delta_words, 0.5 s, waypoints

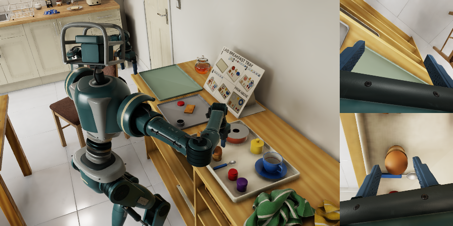R 163 903 1069, 0 100 1, 80 -1 60, 59. L -296 761 1668, 0 100 0, -72 0 69, 110. Base. Camera 976, -3 55 84, 100 6 0

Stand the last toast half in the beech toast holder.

R left 29 up 34 away 103 tipnear 4 ccw 9 tipright 9 open 44 L right 0 B500500500
